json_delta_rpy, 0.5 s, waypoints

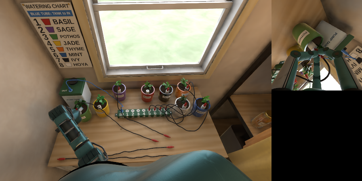R 632 -33 154, 68 -35 -65, 59 -27 76, 2, tips 0 -5 145, 10 6 150, -10 6 150. Base. Head -40 52. Camera 86 -49 874, 48 -40 -78, -65 -76 0

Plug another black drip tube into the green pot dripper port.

{"arm": {"position": {"x": 0.1, "y": 0.4, "z": -15.9}, "rotation": {"roll": 0.1, "pitch": 0.4, "yaw": 0.1}, "grip": 0.17, "thumb": {"thumb_x": 0.0, "thumb_y": 0.1, "thumb_z": -0.5}, "index": {"index_x": -36.0, "index_y": -20.2, "index_z": -34.3}, "middle": {"middle_x": 35.2, "middle_y": -20.0, "middle_z": -33.4}}, "head": {"pan": 0.1, "tilt": 0.0}}
